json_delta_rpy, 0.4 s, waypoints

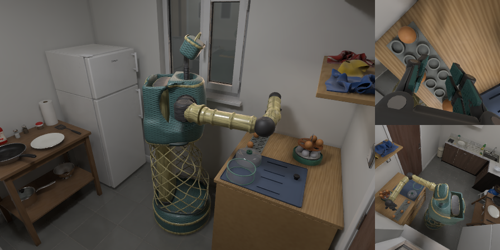R 694 65 133, 1 0 -100, 27 -96 0, 48. Base. Camera 319 -1563 956, -15 87 -47, 99 17 0

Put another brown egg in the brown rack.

{"arm": {"position": {"x": -64.4, "y": 25.5, "z": -29.0}, "rotation": {"roll": 0.3, "pitch": 0.5, "yaw": 3.4}}}
